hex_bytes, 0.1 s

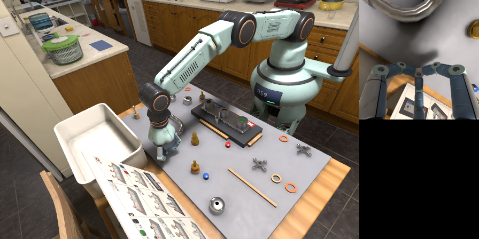R -121 573 465, -3 100 -3, 77 1 -64, 15, tips 0 -16 132, 14 7 132, -13 7 132. Base. Camera 1472, -8 66 75, 99 12 0

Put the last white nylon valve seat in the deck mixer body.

8CF8797828067FD88DFF3800800800800800800800800800800800800
